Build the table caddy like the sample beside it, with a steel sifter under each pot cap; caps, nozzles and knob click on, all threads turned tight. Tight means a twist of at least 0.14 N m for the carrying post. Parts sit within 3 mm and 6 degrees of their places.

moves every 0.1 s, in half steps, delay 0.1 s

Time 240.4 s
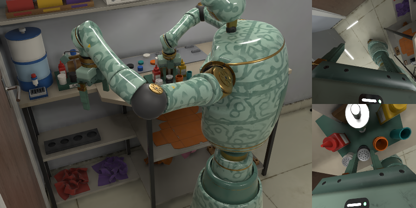C534 R511703612499599515599499511037e557634659 L447645473500600500539500592110e493614422

hold
R499500498
hold
R502500499
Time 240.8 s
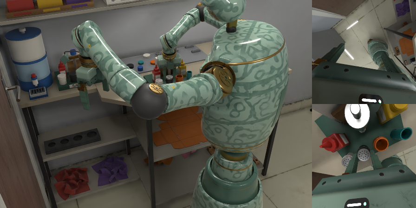C534 R511704612499599515599499511037e557635659 L447645473500600500539500592110e493614422

R504500500
hold
R500502500
R498504501
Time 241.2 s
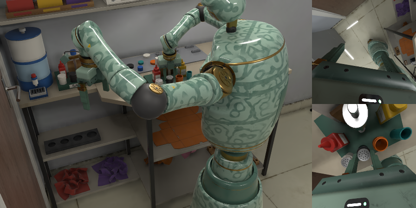C534 R511704612499599515599499511037e557635659 L447645473500600500539500592110e493614422

R500504500
hold
hold
R503502501500500500507
hold
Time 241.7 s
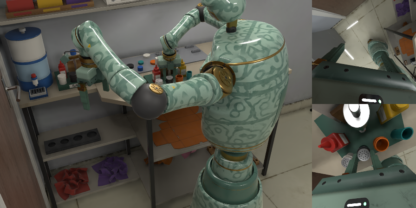C534 R511704612499599515599500511037e557635659 L447645473500600500539500592110e493614422

hold
hold
R500490500
R499470503
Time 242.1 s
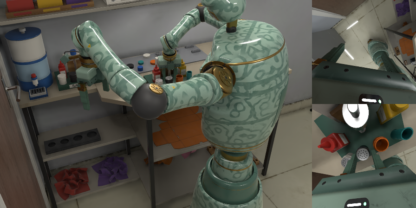C534 R511705612499599515599500511044e557635659 L447645473500600500539500592110e493614422

R498444513
R497420530503500501500
R495406545504500500500
R494402555506500499500
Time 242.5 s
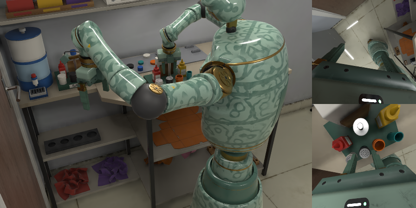C534 R510694615498599515599500511044e560629660 L447645473500600500539500592110e493614422

R491418569507500500500
R488448587510500501500
R489484601512500500500
R489516608512500500500
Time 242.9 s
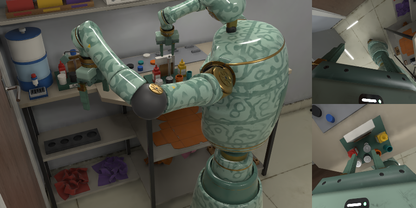C534 R508677629498598520599500511044e568621661 L447645473500600500539500592110e493614422

R489538608512500500506
R489546605513500502500
R488546603513500502500
R488546603511500503500
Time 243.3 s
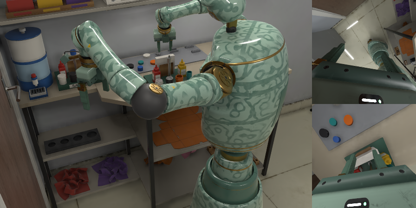C534 R505683652498596528599499511050e574628664 L447645473500600500539500592110e493614422

R489548605511500503500
R489548605513500502500
R488548603513498502500
R487548602514498503500
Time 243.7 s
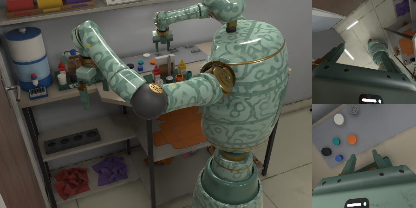C534 R503692674497594535599499510050e576635665 L447645473500600500539500592110e493614422

R488548603514500503500
R487548604511500503500e480522494
R486548603511498503500e471522492
R487546602514498503500e463526490
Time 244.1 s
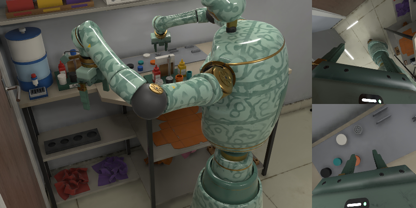C534 R500702696496590542599499510050e573640664 L447645473500600500539500592110e493614422

R490542586511498503500
R491534562508500502500
R495524534
R497512514504498502500
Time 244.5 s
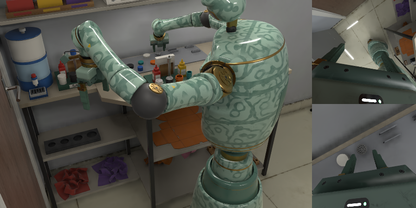C534 R497711714496588548599499510050e566645662 L447645473500600500539500592110e493614422

hold
hold
hold
hold
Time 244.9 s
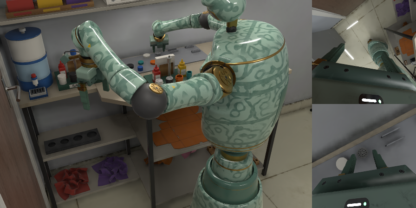C534 R497713716494587549599500511050e565646661 L447645473500600500539500592110e493614422

hold
R499500498
hold
hold
hold
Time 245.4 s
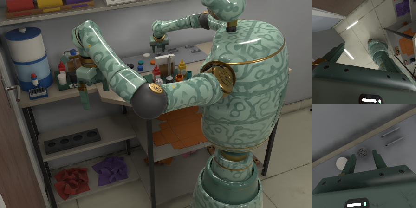C534 R497713716494587550599500511050e565646661 L447645473500600500539500592110e493614422

R502510499
R502520499
R502524499
R502520499
R499512498
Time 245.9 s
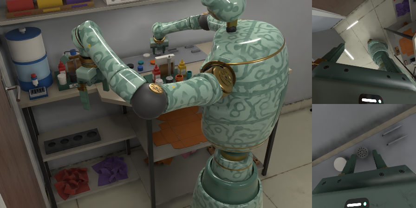C534 R497716716494587549599500511050e564648661 L447645473500600500539500592110e493614422

R499506498
hold
hold
R503500501500500500486
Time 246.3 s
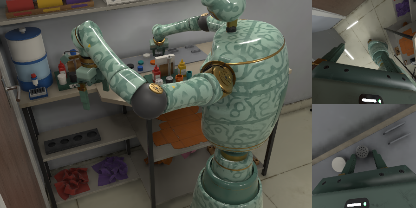C534 R496718715494587550599500511050e564649660 L447645473500600500539500592110e493614422

hold
hold
R500500500500500500497
R500496500
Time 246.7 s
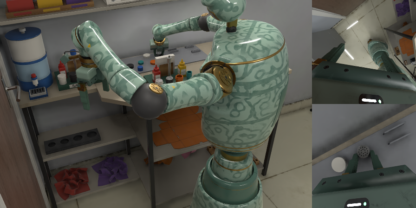C534 R497718716494587550599500511037e564649660 L447645473500600500539500592110e493614422

R501482494500502500496
R503462486500504500509
R509450457500506500500
R517448428502510499500
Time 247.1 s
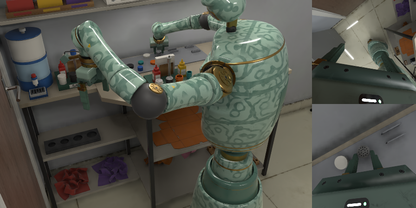C534 R497713713495587550600500509037e565647661 L447645473500600500539500592110e493614422

R523448411502512499500
R523448408499514498500
R524450405499514498500e516468507
R521450405499514498500
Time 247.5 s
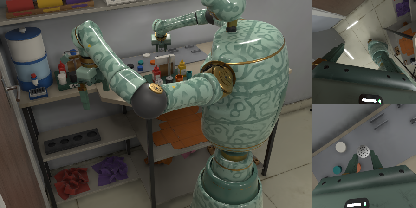C534 R502702695499586550600501501037e573641664 L447645473500600500539500592110e493614422

R523450404499514498500
R523448404499516498500
R521450405500516500500
R520450403500514500500
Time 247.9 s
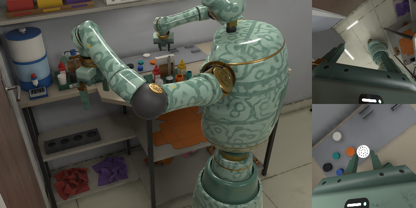C534 R507692675504586550600501491037e575635665 L447645473500600500539500592110e493614422

R520450403499514498500
R521450405499514498500
R522454402499516498500
R523458399499516498500
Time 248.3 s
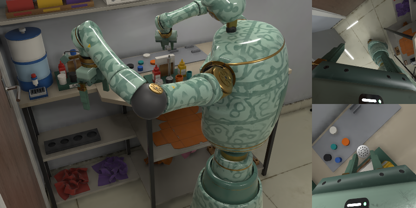C534 R511682655509587549598501481037e571626663 L447645473500600500539500592110e493614422

R524462398499516498500
R523468397500516500500
R523488397500516500500
R523512399499516498500
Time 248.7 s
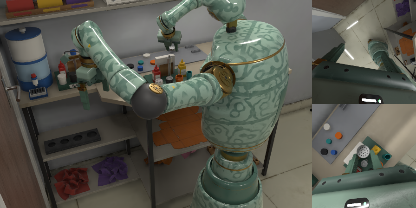C534 R516675634514586548596501470037e562613657 L447645473500600500539500592110e493614422

R521546416499512498500
R516576434500510500500
R513590448500508500500
R511588453498506501500
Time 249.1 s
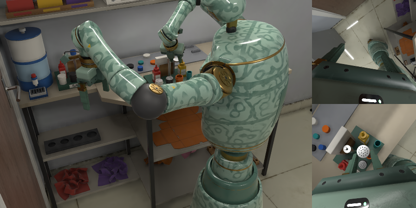C534 R520686618519586547593500462037e549611649 L447645473500600500539500592110e493614422

R510570466498504501500
R507550481
R503526493498502501500
R501508497
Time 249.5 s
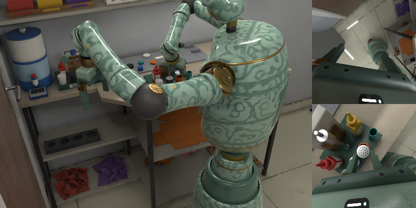C534 R522700612520586546592500460037e540620645 L447645473500600500539500592110e493614422

hold
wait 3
R501498502
hold
hold
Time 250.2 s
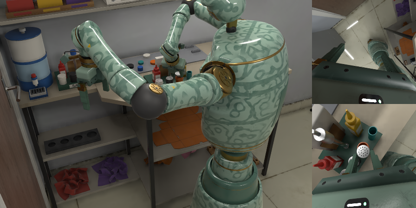C534 R522700612520587546592500460037e540621645 L447645473500600500539500592110e493614422

hold
R505500509e509510511
R508502516497500499500e518514517
R508506516
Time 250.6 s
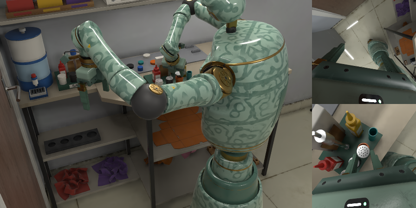C534 R522700613520587546592500460037e541622646 L447645473500600500539500592110e493614422

R506508513
R505510509
R504510502
R503510501498500501500
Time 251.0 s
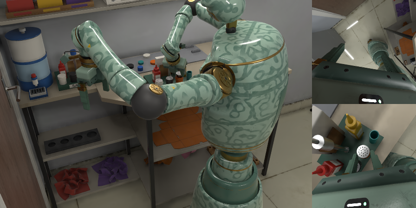C534 R523702615520587545592499460037e544624649 L447645473500600500539500592110e493615422

R501512502
R500510500
R502506499
R502504499
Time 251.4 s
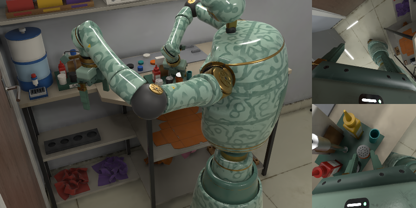C534 R523704615520588544591499460037e544626650 L447645473500600500539500592110e493615422

R500504500
hold
R503502501
R503502501
